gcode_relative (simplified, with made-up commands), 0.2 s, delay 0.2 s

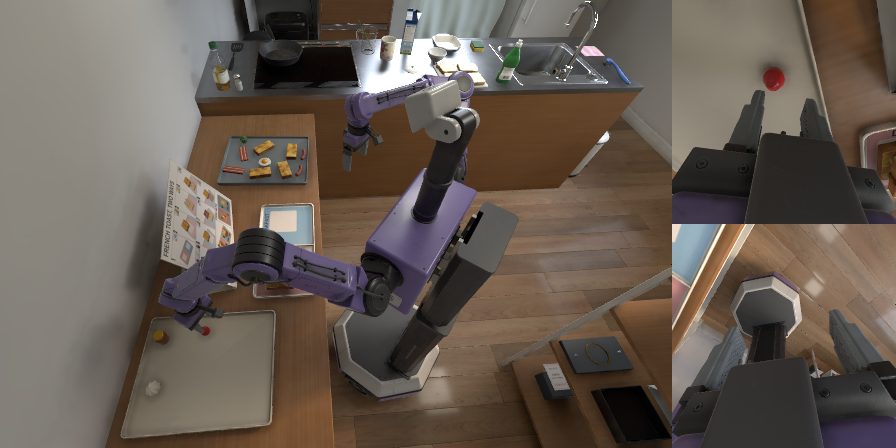R 379 -190 278, 0 0 -100, 0 -100 0, 94. L 465 505 73, -1 -1 -100, 16 -99 1, 41. Base. Camera -46 565 1044, 33 -50 -80, -82 -57 2

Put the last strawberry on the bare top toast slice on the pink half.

G4 P0
